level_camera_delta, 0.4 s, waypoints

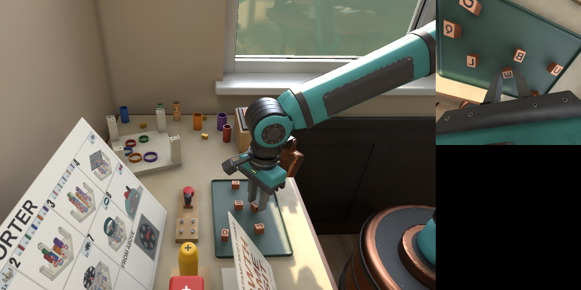R 113 542 556, 0 100 0, -60 0 80, 27. Camera 572, 2 56 83, 100 -3 0

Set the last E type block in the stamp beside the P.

R500506500500500500473
